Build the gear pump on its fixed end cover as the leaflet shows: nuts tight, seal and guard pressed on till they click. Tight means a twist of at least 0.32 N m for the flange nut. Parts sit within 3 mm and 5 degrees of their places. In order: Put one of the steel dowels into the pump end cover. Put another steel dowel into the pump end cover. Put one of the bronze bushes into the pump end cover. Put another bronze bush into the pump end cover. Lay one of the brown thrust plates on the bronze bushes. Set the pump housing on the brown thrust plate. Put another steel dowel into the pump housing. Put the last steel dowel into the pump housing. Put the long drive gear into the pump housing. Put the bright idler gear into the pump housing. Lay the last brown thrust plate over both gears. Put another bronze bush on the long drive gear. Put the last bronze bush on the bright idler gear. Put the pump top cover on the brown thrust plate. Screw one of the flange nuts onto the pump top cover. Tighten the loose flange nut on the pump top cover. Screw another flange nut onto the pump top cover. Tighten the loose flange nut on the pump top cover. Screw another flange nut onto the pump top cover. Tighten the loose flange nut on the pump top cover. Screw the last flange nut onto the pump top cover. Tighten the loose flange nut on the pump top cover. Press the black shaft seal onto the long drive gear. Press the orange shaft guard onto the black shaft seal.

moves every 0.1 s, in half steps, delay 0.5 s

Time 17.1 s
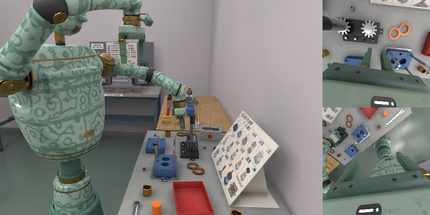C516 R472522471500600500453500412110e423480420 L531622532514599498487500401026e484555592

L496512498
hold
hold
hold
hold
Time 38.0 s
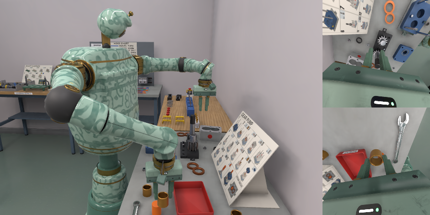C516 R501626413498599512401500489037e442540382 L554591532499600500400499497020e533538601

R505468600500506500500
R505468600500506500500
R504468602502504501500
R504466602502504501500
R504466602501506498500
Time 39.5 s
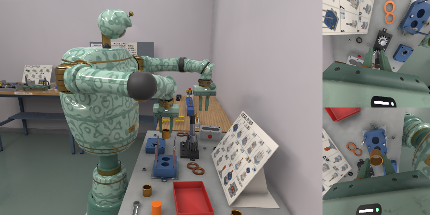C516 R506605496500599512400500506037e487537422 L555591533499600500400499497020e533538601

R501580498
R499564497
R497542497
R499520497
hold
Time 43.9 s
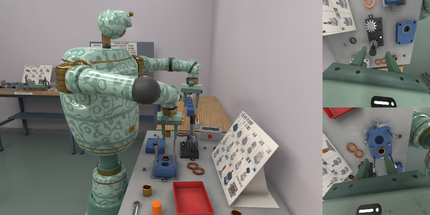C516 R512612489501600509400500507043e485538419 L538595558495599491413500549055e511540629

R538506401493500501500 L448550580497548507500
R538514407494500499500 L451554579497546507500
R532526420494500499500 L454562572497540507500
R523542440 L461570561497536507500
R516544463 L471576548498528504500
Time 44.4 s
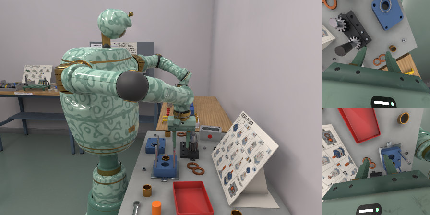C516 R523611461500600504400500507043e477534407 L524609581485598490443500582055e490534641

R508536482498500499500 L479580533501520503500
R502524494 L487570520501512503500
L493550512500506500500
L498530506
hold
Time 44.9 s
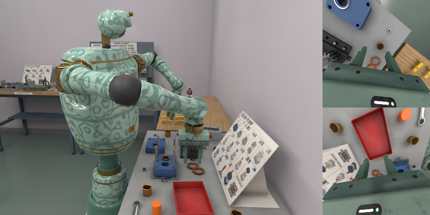C516 R530619442500600501400500507043e475538404 L513627598476597494476501597055e485532643

hold
hold
hold
hold
R498500499
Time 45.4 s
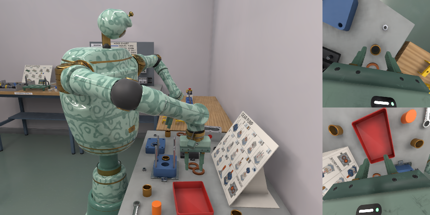C516 R531622441500600500400500507043e475539405 L511640602475597495482500598055e490536642

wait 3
L498508499
L498516499
L499526502
L499532502
L498532499
L500526500
L500518500
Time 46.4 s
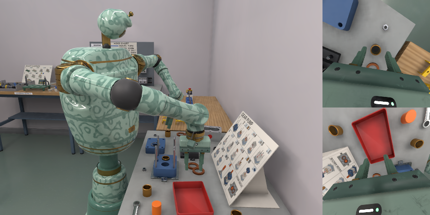C516 R531622441500600500400500507043e475539404 L511641601475597495482500598055e491537641

L499512502
hold
L498500499
hold
L500500500502500501460
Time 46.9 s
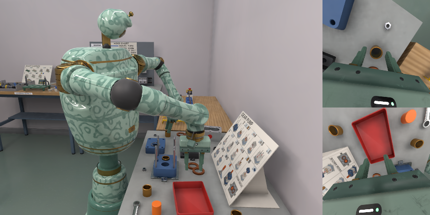C516 R531622441500600500400500507043e475539404 L511649602475597495482500598055e495541639

L500500500502502501460
L501498498500500500463
hold
hold
hold
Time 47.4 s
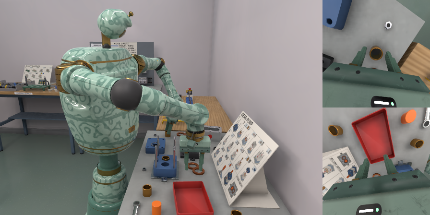C516 R531622441500600500400500507043e475539404 L510650602474597496482500598037e495541639

L499482497
L499460493500498500500
L497438477500492500500
L495424456499484502500
L494430432499478502500
L495442415499472502500
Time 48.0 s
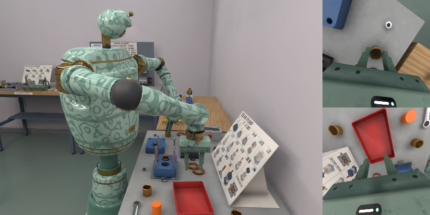C516 R531622441500600500400500507043e475539404 L511649601474597496482500598037e495541639

L495454404500468500500
L493462399500466500500
L492464397497466501500
L492464397497466501500e553526473
L493464399500466500500
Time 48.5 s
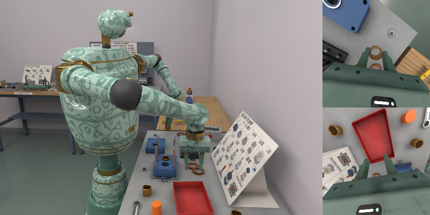C516 R531622441500600500400500507043e475539404 L510632590475597492469500595037e491536641

L495464400500466500500
L492464397497464501500
L494462397498464499500
L493462399500466500500e576514424
L493464399499466502500
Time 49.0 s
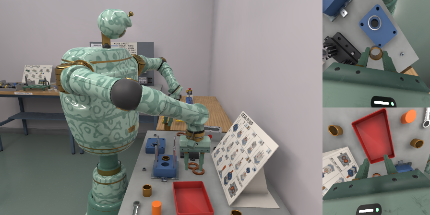C516 R531622441500600500400500507043e475539405 L508622562479597485440500580037e504543634

L493464399497464501500
L493462399498464499500
L493464399498466499500
L493470399500466500500
L494486404500466500500
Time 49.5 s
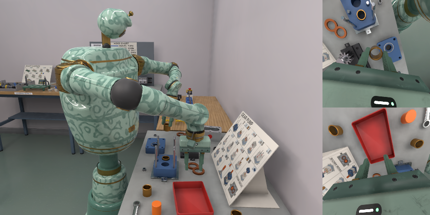C516 R531622441500600500400500507043e475539405 L506612534485597479418499557037e524549614

L495506411498468499500
L495532426497474501500
L495556446497480501500
L499574467498486499500
L500582485
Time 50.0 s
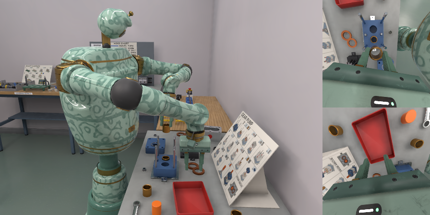C516 R531622441500600500400500507043e475539405 L505604507492597475404499527037e538547583

L501584498
L498580504
L498564504
L500544504
L500522504
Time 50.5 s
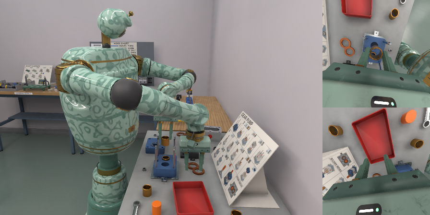C516 R531622441500600500400500507043e475539405 L504617490497596474400499508037e537558569

hold
hold
hold
hold
hold
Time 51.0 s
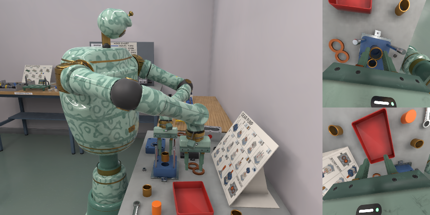C516 R531622441500600500400500507043e475539405 L504634490497596473400499508037e534568570

hold
L499506502
L501512503
L501518503
L500520500
L500520500
L499518502
L499520502
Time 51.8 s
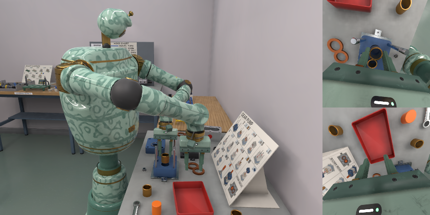C516 R531622441500600500400500507043e475539405 L504635491497596473400499508037e533569570

L500522500
L498518499
L498510499
hold
L499500502
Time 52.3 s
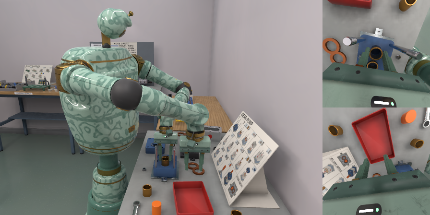C516 R531622441500600500400500507043e475539405 L504641491497596473400499508037e532572571

hold
hold
hold
L500500500500500500510
L500500500500500500506
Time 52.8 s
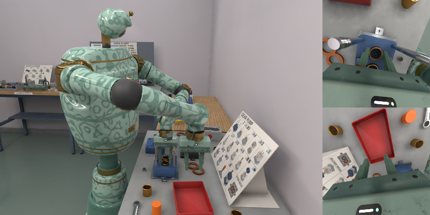C516 R531622441500600500400500507043e475539405 L504644491497596473400499507037e531574570

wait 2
L500492500
L502480501502498501500
L515466506506494501534
L534456512512486498500
L555460519518478499500
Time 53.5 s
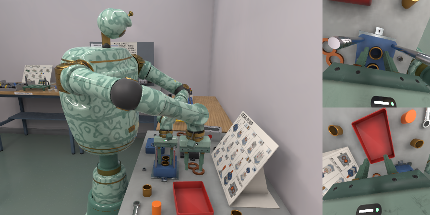C516 R531622441500600500400500507043e475539405 L504644491497596473400499507043e531574570

L575476528526472500500
L585492534530466502500
L587498535531464504500
L583506534528466506500
L576514531526470505500
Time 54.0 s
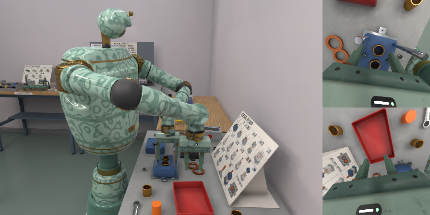C516 R531622441500600500400500507043e475539405 L509637493499598479400499500077e534566570

L561526526522476505500
L542538518515482504500
L526542511510488502500
L511532505
L503520503
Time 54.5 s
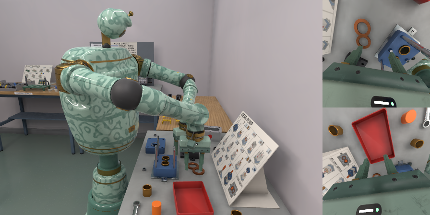C516 R531622441500600500400500507043e475539405 L532636502497600506405499469077e537559566

L499508502500500500500
hold
hold
hold
hold
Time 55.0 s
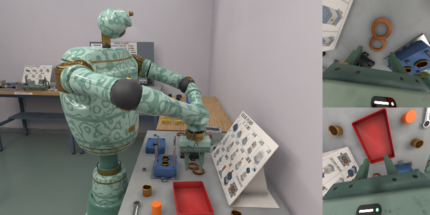C516 R531622441500600500400500507043e475539405 L541646505492598516410500457077e535563562

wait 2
L498506499
L498516499
L496528498501500498500
L496534498499500497500
L496534500
L498528499
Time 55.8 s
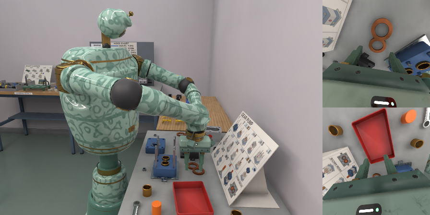C516 R531622441500600500400500507043e475539405 L541646505492598516410500457077e535563561

L498520499
L500512500
hold
hold
L497500501500500500460
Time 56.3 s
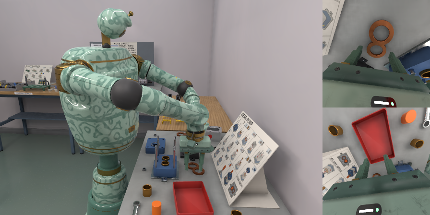C516 R531622441500600500400500507043e475539405 L540655505493598516410500457077e533569559

L499500502500500500460
L500500500500500500460
L500500500500500500490
L500500500500500500490
L500500500500500500490
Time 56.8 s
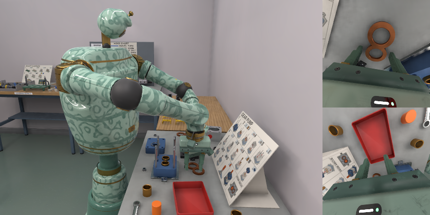C516 R531622441500600500400500507043e475539405 L540657505493599516410500457071e532570559

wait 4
L497482501
L497458501
L500428500
L500406500
L496396500500502500500
L487394499500504500500
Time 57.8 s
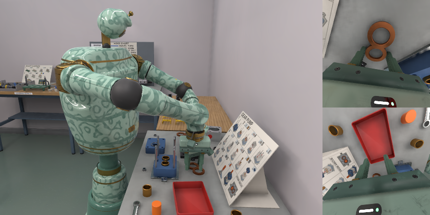C516 R531622441500600500400500507043e475539405 L540656505493599516410500457059e533569560

L477398499502508501500
L464402498501514503500
L447412497501522503500
L432424497502528501500
L421440497500532500500
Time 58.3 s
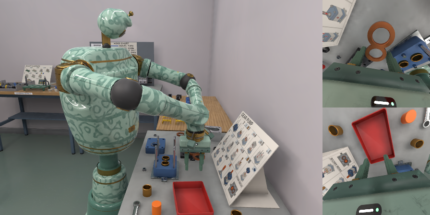C516 R531622441500600500400500507043e475539405 L539632505494599515409501459059e538555565

L417458495499534502500
L419484496501534503500
L423512497501532503500
L440542498499524502500
L460566498500516500500
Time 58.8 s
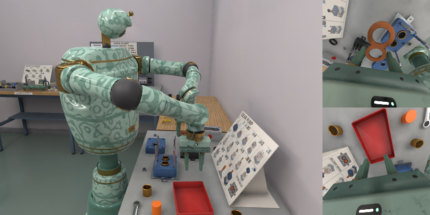C516 R531622441500600500400500507043e475539405 L524610504497599516402500480059e540540564

L478578499500510500500
L489580500e487570501
L497580501
L499578502
L500560500
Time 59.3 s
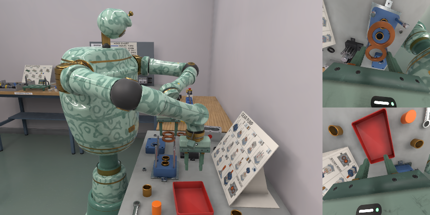C516 R531622441500600500400500507043e475539405 L506617504500598517400499505059e539546556

L500538500
L500518500
hold
hold
L499498502
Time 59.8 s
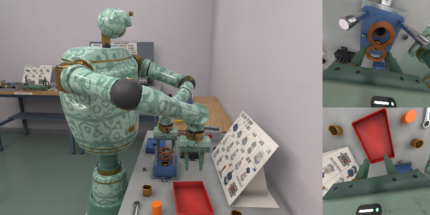C516 R531622441500600500400500507043e475539405 L505638503500598517400499507059e535562556

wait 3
L500502500498502499500
L500504500
L500508500
L500510500
L500508500
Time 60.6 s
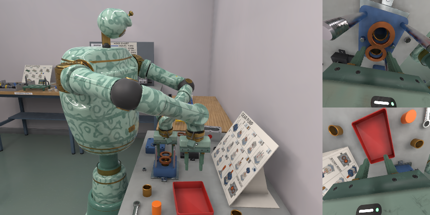C516 R531622441500600500400500507043e475539405 L505640504500599517400499506059e534564556

L500508500
L499508502
L499504502
hold
L498500499
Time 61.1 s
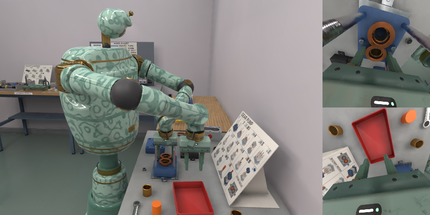C516 R531622441500600500400500507043e475539405 L505643504501599516400499507059e534566556

hold
hold
hold
L500498500500500500510
L500498500500500500507
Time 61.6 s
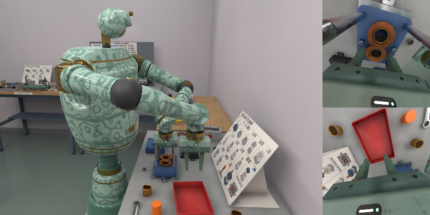C516 R531622441500600500400500507043e475539405 L505645504501599516400500507059e533567557

hold
hold
L499488502
L499470502
L500444500500500500504
L500414500
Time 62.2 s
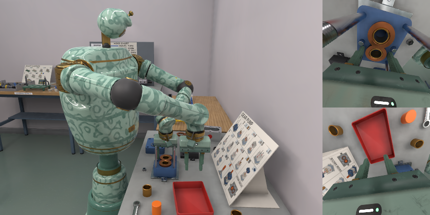C516 R531622441500600500400500507043e475539405 L505644504501599516400499507066e533566556

L499396502500500500500
L502390505
L511394516e516422518
L522400529500502500500e513428540
L535416545499502502500e509438565
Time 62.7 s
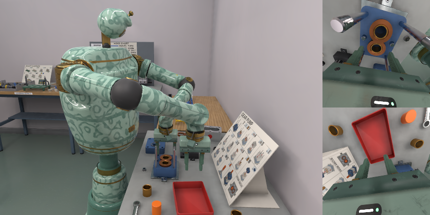C516 R531622441500600500400500507043e475539405 L505632504501599516400500507070e536558556

L549436563499502502500e503460590
L562458574497504501500e494480611
L569476582497504501500
L570490586497504501500
L571496587497504501500
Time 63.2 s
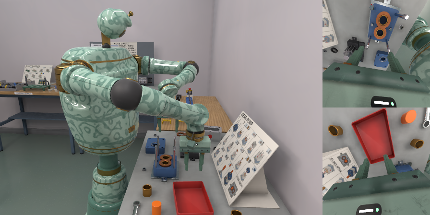C516 R531622441500600500400500507043e475539405 L510605510501599514400500509070e541538566

L571498587498506499500
L571498587498506499500
L571500587497504501500
L570498586496504500500
L570498586496504498500
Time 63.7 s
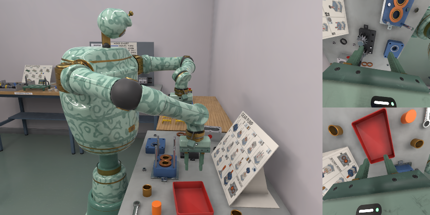C516 R531622441500600500400500507043e475539405 L528599532500599510401499512070e535536597

L570498586498504499500
L570498586497504501500
L570498586496504500500
L570500585496504498500
L570502585496504498500
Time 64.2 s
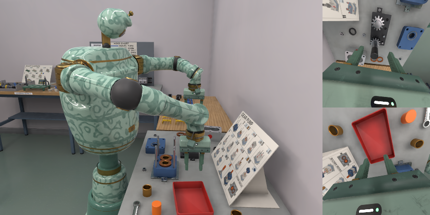C516 R531622441500600500400500507043e475539405 L548598555501600506402500517070e522538619

L567512581496504498500
L563526577498504499500
L552544566498504499500
L541562550498504499500
L529576534
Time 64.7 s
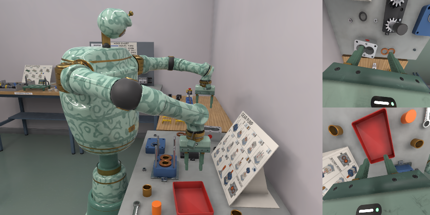C516 R531622441500600500400500507043e475539405 L567598579500600502402500522070e515538626

L516586518
L508590508
L504588502
L501576498
L499556497e511516485
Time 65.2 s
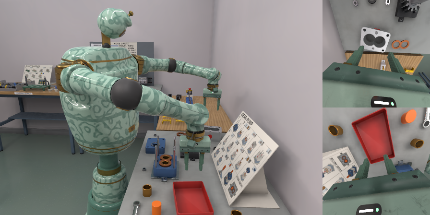C516 R531622441500600500400500507043e475539405 L581612595499600500403500525070e517543624

L499534497
hold
hold
L498500499
L498500499
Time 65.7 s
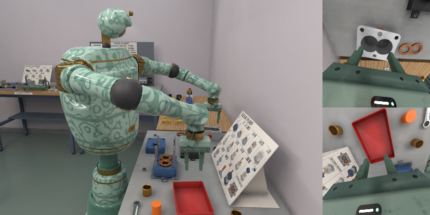C516 R531622441500600500400500507043e475539405 L582634596500600500403500525070e520550619

hold
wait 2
L497508501
L497518501
L497528501
L497534503500498500500
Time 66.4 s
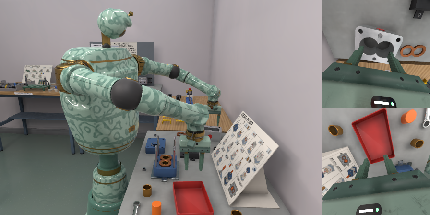C516 R531622441500600500400500507043e475539405 L582635596500600500403500525070e520551619

L497534503
L500530500
L500524500
L500516500
hold
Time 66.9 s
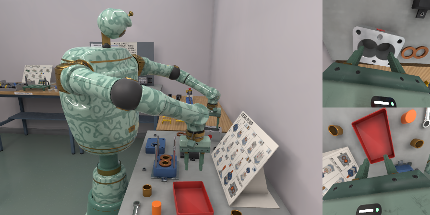C516 R531622441500600500400500507043e475539405 L581641596500600500403500524070e521554617

L498500499500500500540
hold
hold
hold
hold
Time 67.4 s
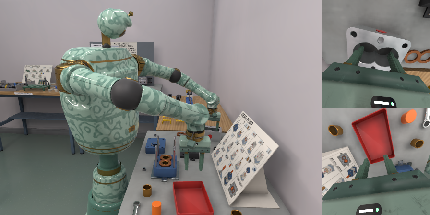C516 R531622441500600500400500507043e475539405 L581647596500600500403500524070e522557615

hold
hold
hold
hold
hold
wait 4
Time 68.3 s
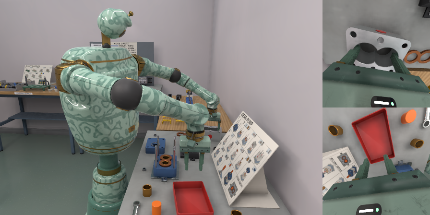C516 R531622441500600500400500507043e475539405 L581647596500600500403500524089e521557615

hold
hold
hold
hold
hold
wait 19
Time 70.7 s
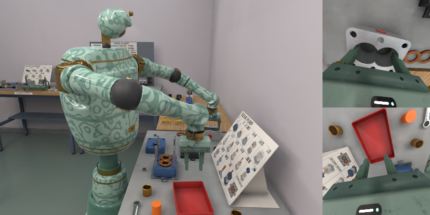C516 R531622441500600500400500507043e475539405 L581647596500600500403500524089e521557615

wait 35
L499480502
L499456502
L503418499
L500390496
L502378496
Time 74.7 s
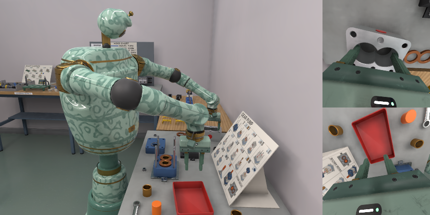C516 R531622441500600500400500507043e475539405 L581647596500600500403500524090e521557615

L502378496
L501378494
L496378489499504497500
L483384478499510497500
L471394461498514499500
